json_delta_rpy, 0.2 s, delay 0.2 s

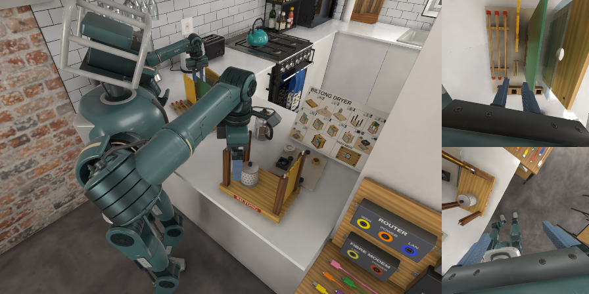R 357 -207 439, 0 0 -100, 0 -100 0, 110. L 230 651 241, 3 1 -100, 94 34 3, 26. Base. Camera 305 -701 899, 3 76 -65, 100 -4 0

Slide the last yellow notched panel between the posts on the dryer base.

{"left": {"position": {"x": -22.2, "y": 37.5, "z": -2.3}, "rotation": {"roll": 0.1, "pitch": -0.5, "yaw": 3.7}}}
